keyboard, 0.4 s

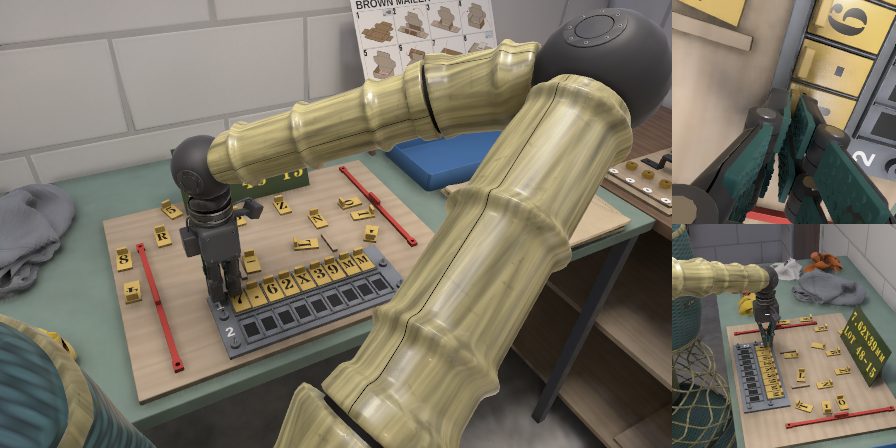R -173 584 581, 0 100 0, 45 0 -90, 5. Base. Camera 632, 1 61 79, 100 -2 0

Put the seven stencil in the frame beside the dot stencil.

> z13
